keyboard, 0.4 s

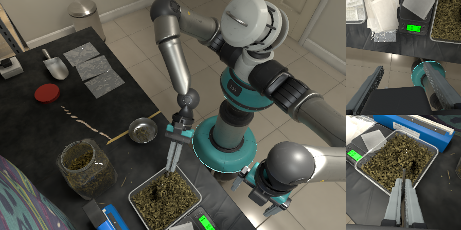R -6 736 286, -24 69 -68, -94 3 35, 6. L 190 597 151, 0 100 0, -76 0 65, 80. Camera 822, 0 83 55, 100 0 0

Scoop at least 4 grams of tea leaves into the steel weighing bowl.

R> a37 r6 w87 i2 q6 j1 x6
